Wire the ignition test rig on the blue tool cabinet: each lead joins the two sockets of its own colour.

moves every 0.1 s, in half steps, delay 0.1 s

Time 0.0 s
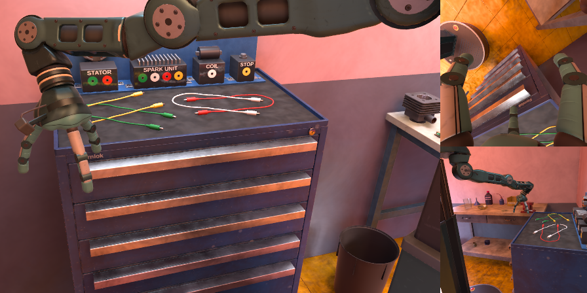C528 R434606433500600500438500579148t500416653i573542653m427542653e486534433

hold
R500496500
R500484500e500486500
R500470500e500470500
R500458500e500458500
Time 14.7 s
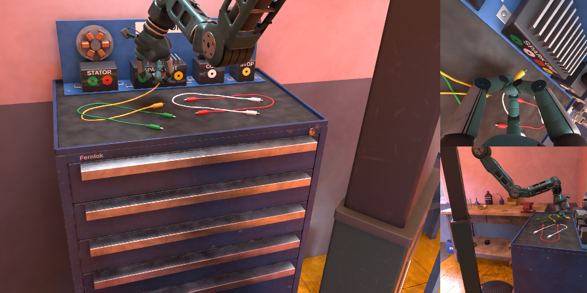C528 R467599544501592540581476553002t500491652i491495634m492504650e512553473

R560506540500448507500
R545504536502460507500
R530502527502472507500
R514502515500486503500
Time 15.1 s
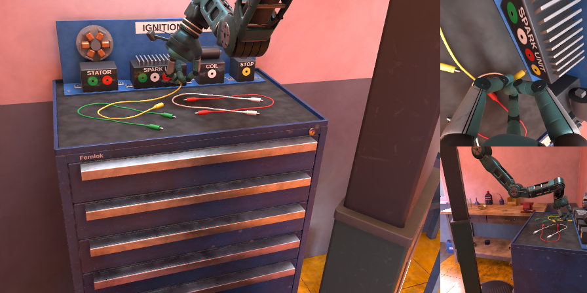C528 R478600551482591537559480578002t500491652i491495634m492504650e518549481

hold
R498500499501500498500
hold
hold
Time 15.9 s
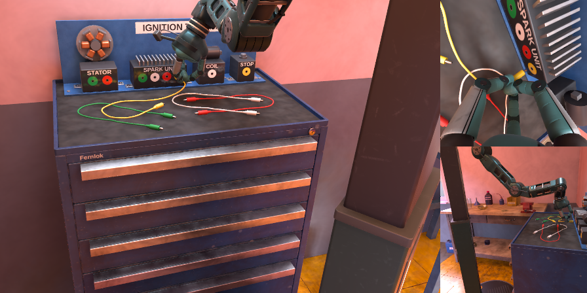C528 R479600553480591537556480580001t500493651i491495634m492504650e518548482

hold
Rt500516490
Rm516491488
hold
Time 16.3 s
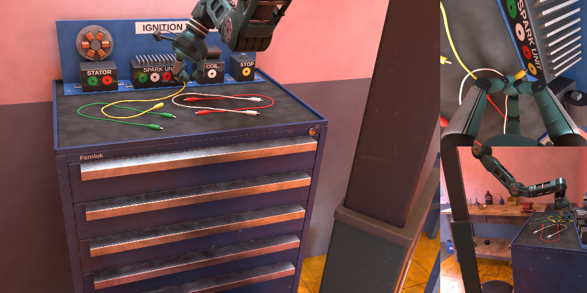C528 R479600553480591537556480580001t500494650i490494633m492504650e518548482

hold
R500500503500506500500
R499500504502510501500
R498500503502512501500
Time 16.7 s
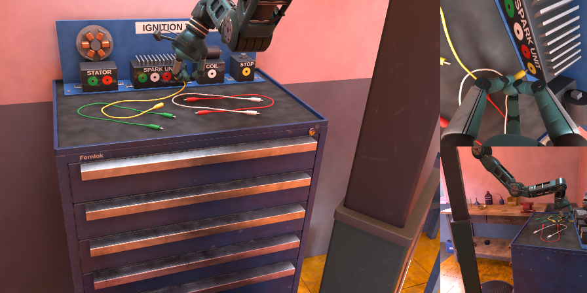C528 R479600553481591538559480578001t500494650i490494633m492504650e518549482

R498500503500512500500
R499500502500508500500
hold
hold
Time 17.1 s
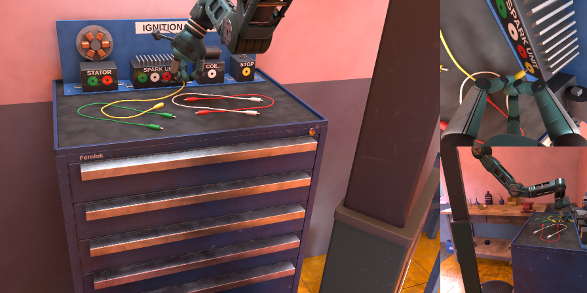C528 R479600554483590539564479574001t500494650i490494633m492504650e518549481

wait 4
R498500503
R497500508
R494498511
R496500512
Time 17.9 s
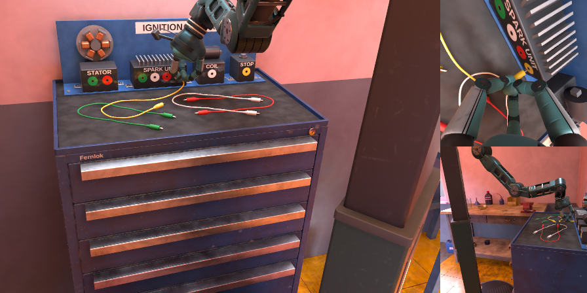C528 R479600555483590539564479574001t500494650i490494633m492504650e518548482

R496500512
R495496514
R494496515
R493498520
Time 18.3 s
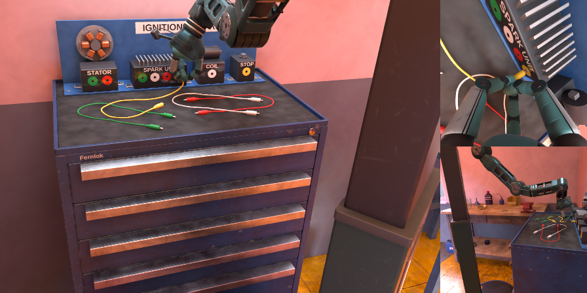C528 R478600556484591539564480574001t500494650i490494633m492504650e517546484

R492498521
R491498526
R490498527
R490498527
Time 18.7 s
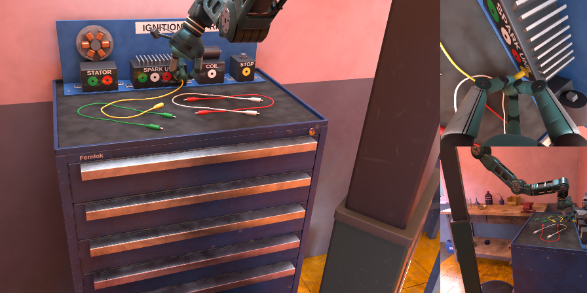C528 R478600558484591538564480575001t500494650i490494633m492505650e516543487

hold
hold
hold
R494500518
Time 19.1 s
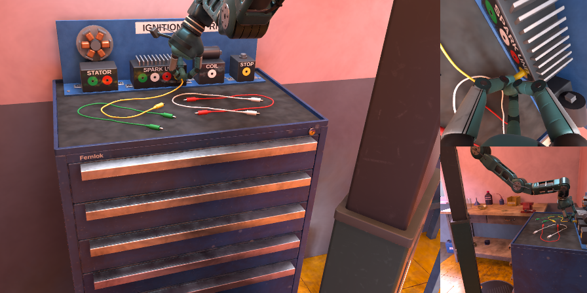C528 R478600558484591538564480575001t500494650i490494633m492505650e516543487

R496500512
R497500508
R498500506
R498500506
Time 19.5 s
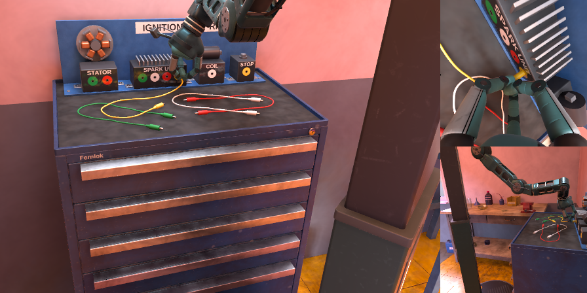C528 R478600558484591539564480574001t500494650i490494633m492505650e517545485

R498500506
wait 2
Rt500484502m492504499
Rt500487500
Rt500487500
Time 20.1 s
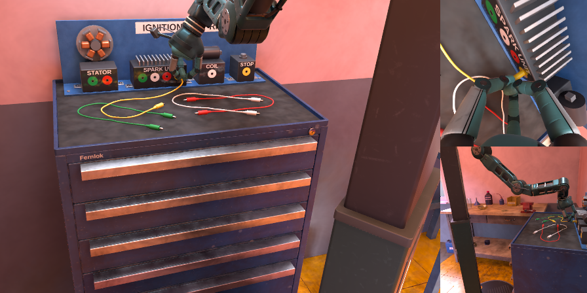C528 R478600558483590539564479574005t500489650i490494633m491505648e517545485

Rt500489501m492505501
Rt500498502m497502503
Rt500503501m500500503
Rt500506500m502499503
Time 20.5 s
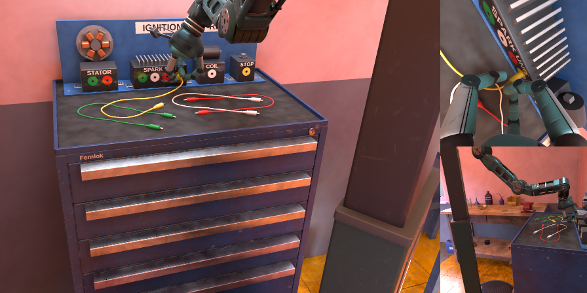C528 R477600558483590539564479574019t500478652i490494634m482510650e517545485

Rt500504500
Rt500501501
hold
hold
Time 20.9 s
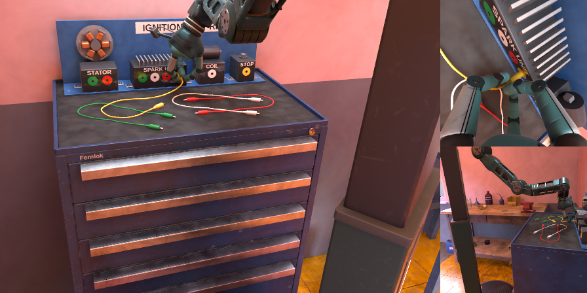C528 R477600558483590539564479574015t500482652i490494634m484509652e517545485

hold
R503482492i525514519
R504466488501498498500
R501464486508488493500
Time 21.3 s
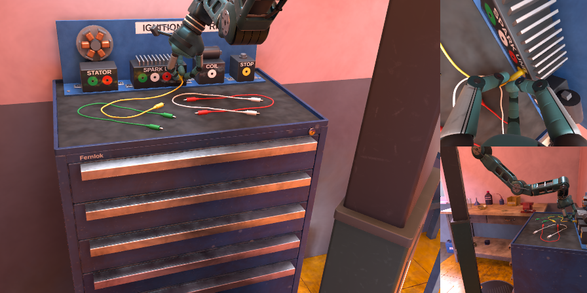C528 R478597557483590540563479574012t500482653i506504648m484509652e517546484

R494472485515474486500i509505504
R485488484522458477500
R477500483529446471500
R476504485531442468500
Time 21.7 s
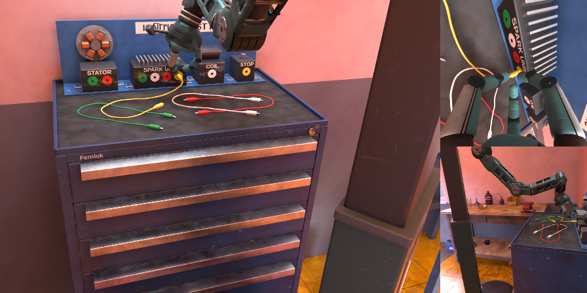C528 R475593554484585549535458584019t500482653i515509652m484509652e514549480

R478506486529440467500
R479508485528438466500
R480510483526438465500
R481508481522438464500
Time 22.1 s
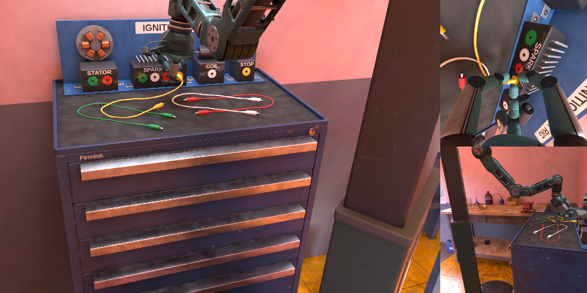C528 R470595551479578559483438577019t500482653i515509652m484509652e509552473

R483508480517438463500
R484506478513438462500
R485506476510438460500
R486504475507438458500
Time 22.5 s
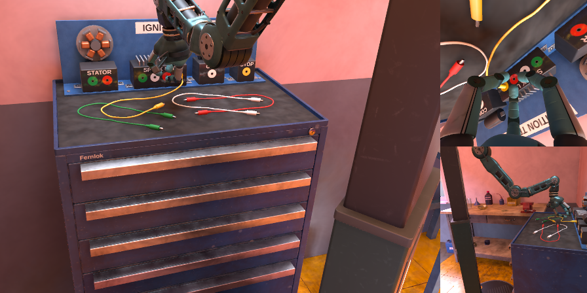C528 R467596546474579556434443550019t500482653i515509652m484509652e506554469

R489504472503438455500
R490504470501440456500
R489504467499442454500
R489504464497442453500
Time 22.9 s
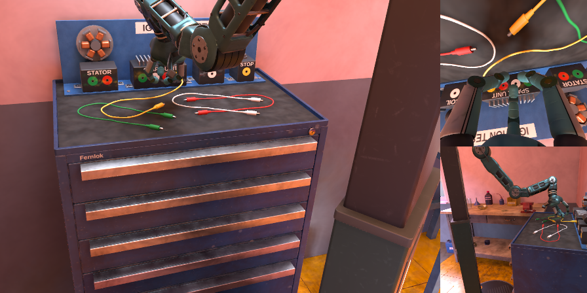C528 R465597539479587545405471511019t500482653i515509652m484509652e501554465

R491506461496442452500
R493506462496442452500
R493508462496444452500
R493510460495444449500
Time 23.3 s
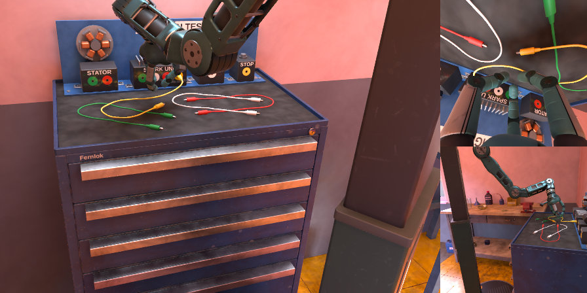C528 R463598531494593536405506469019t500482653i515509652m484509652e498555460

R493510460495444449500
R493510460494444451500
R493510460493446452500
R495508466495458459500
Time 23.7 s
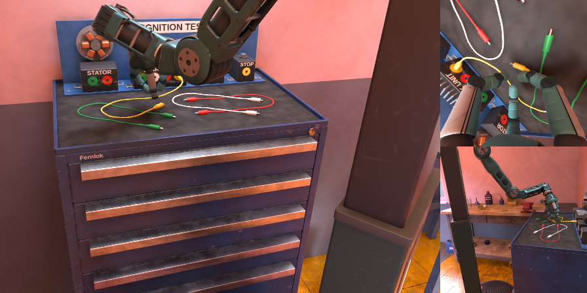C528 R462601522515593534435535433019t500482653i515509652m484509652e496557453

R498506476497470470500
R498504489498484486500
hold
R502500501500500500500
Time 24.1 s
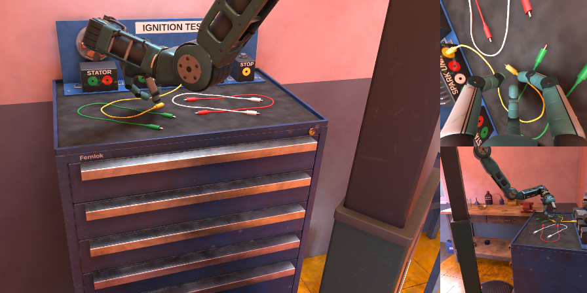C528 R462601519523591535451542424019t500482653i515509652m484509652e496558450

R502500501
Rt500511499
Rt500524487
Rt500529480
Rt500527477
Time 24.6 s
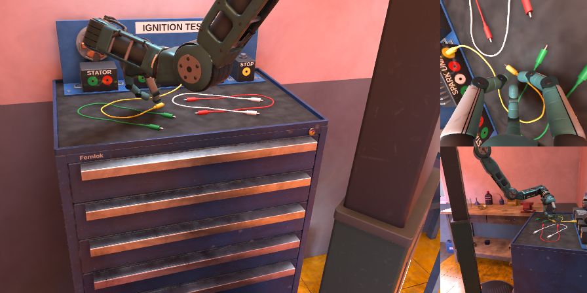C528 R462601519523591535451542424008t500499646i515509652m484509652e496558450

Rt500521476
Rt500517479
Rt500511483
Rt500505486
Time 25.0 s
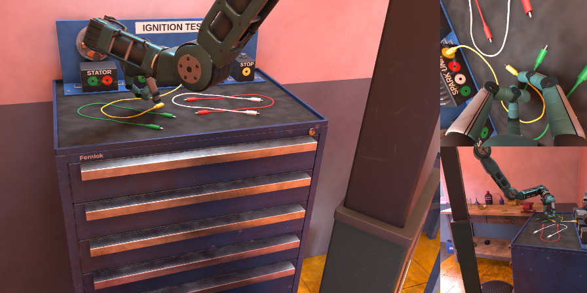C528 R462601519523591535450542424025t500527617i515509652m484509652e496558450

Rt500501494
Rt500499496
Rt500499497
Rt500499496
Rt500500496
R500502500t500500497
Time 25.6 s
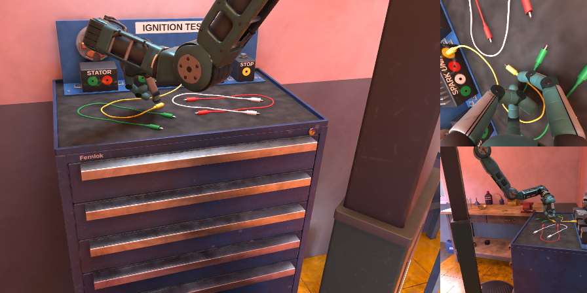C528 R462601519523591535450542424026t500528604i515509652m484509652e496558450

R502510504
R504518508
R506522509500502500500t500500501
R504524508
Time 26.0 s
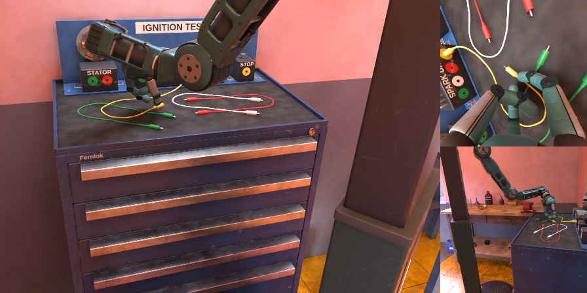C528 R463605520523591535450542424026t500528603i515509652m484509652e496558451

R504522505t500500502
R500518503t500501502
R500512500t500501502
R500506500t500501502
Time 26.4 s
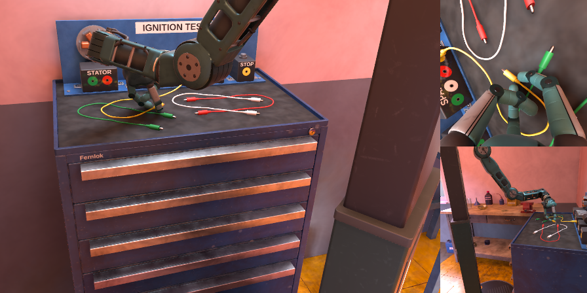C528 R463608521523591535450542425026t500529605i515508652m485509652e496558451

Ri501501501
Ri502501501m499501501
Ri503502501
Ri504503502m498501502
Ri493496500m508495500
Ri485491491m515491491
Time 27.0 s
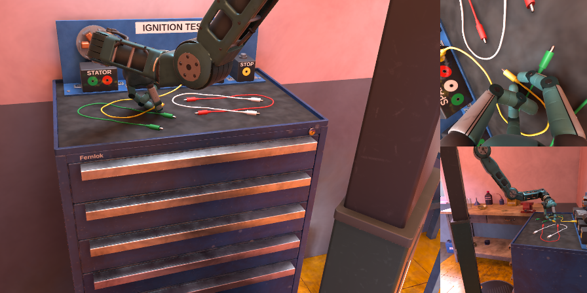C528 R463608521523591536450542425026t500530606i515509652m485508652e496558451

Rm514492491
Ri490494493
Ri492496495m508496495
Ri493496496
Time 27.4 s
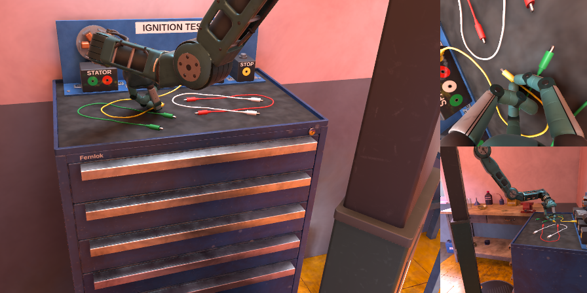C528 R463609521523591535450542425016t500530607i508505649m492505649e496558451

Rt500499498
R500500500m507496496
hold
hold
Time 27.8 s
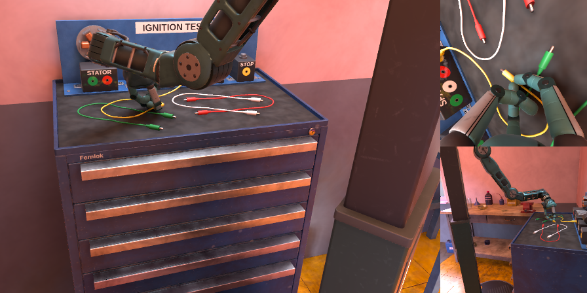C528 R464609521523591535450542425016t500529605i508505649m492505650e496558451

hold
R510488510514494498500
R522474524528488496500
R537464535542480497500
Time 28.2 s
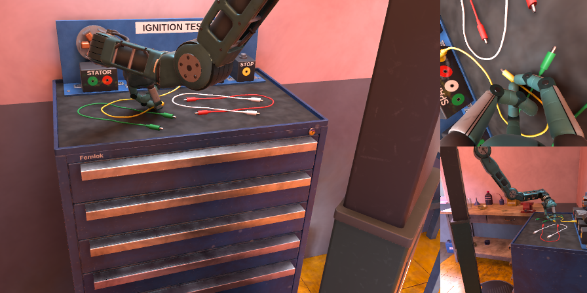C528 R465607523523588542453548426016t500529604i508505649m492505650e499560449

R551458545554474495500
R565460553559470494500
R575466560556466494500
R582478561546462495500
